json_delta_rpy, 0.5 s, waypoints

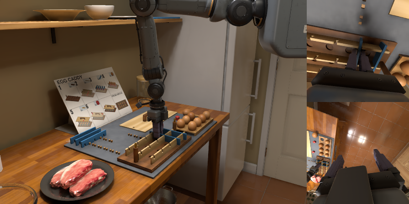R 390 -29 443, 0 0 -100, 0 -100 0, 94. L 104 537 51, -3 -3 -100, 87 -49 -1, 14. Base. Camera -1011 487 559, 95 6 -30, 6 -100 -1

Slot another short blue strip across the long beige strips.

{"left": {"position": {"x": -1.8, "y": 24.3, "z": 67.7}, "rotation": {"roll": 0.1, "pitch": -0.1, "yaw": 5.8}, "grip": 0.26}, "base": {"forward": 0.1, "left": 0.1, "turn_left": 0.0}}
